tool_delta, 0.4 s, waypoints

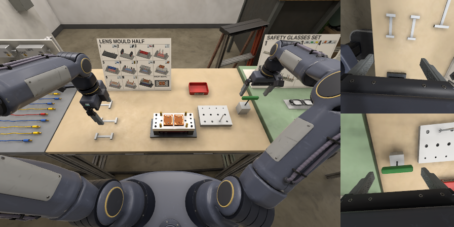R 416 504 474, 0 100 0, -100 0 -1, 110. L -279 469 343, 0 100 0, 0 0 100, 110. Base. Head 0 55. Camera 656, 0 82 57, 100 0 0

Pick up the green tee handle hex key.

R499499553 L500500500
